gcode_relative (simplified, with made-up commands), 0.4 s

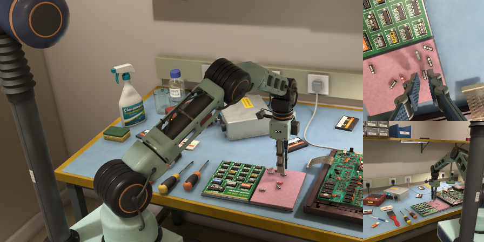R 658 -57 878, -1 1 -100, 97 23 -1, 18. Base. Camera -585 -769 1815, 65 60 -46, 63 -77 -10

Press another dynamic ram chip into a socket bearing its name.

G91 G1 X1.5 Y-2.2 Z-3.2 A-0.1 B-0.1 C-0.3 S17.8
